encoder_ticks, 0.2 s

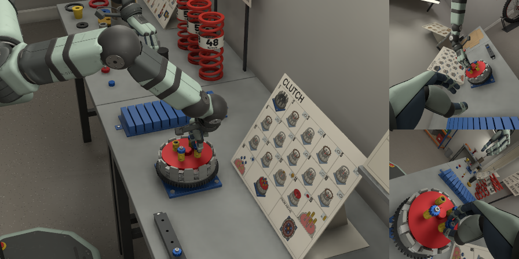R joints 120 31 3 81 -25 -45 -92, 517 -264 116, -1 0 -100, 9 100 0, 15, tips 12 26 104, 20 54 105, 5 54 104, -8 35 48. L joints 139 28 30 117 -6 -11 -54, 458 30 253, -5 -26 -97, -51 84 -20, 29, tips 13 -18 105, 20 -60 105, 5 -60 106, -8 -34 55. Torso joints 700. Base. Camera 95 -1469 1054, 27 78 -57, 94 -33 -1
3408,2397,2082,2969,1761,1532,1000,15,12,26,104,20,54,105,5,54,104,-8,35,48,3629,2368,2387,3378,1981,1923,1432,29,13,-18,105,20,-60,105,5,-60,106,-8,-34,55,700,0,0,2048

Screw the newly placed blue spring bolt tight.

3493,2431,2065,3136,1850,1787,1148,0,15,39,100,19,47,103,5,49,103,-8,35,48,3629,2368,2387,3378,1981,1923,1432,29,13,-18,105,20,-60,105,5,-60,106,-8,-34,55,700,0,0,2048
